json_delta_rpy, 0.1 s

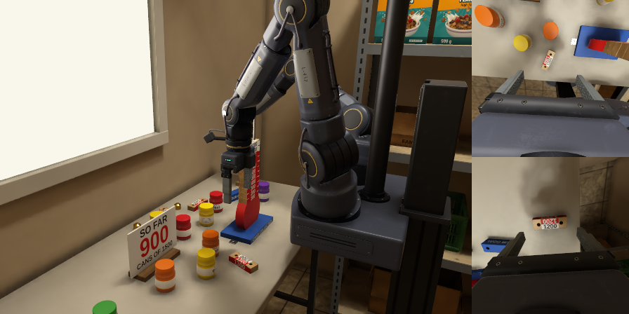R 562 -373 82, -1 1 -100, -10 -99 0, 107. L 301 199 222, 0 0 -100, 0 -100 0, 107. Base. Camera -144 1068 626, 44 -85 -30, -88 -47 1

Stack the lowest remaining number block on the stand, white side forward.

{"right": {"position": {"x": 0.1, "y": -0.1, "z": -2.1}}}
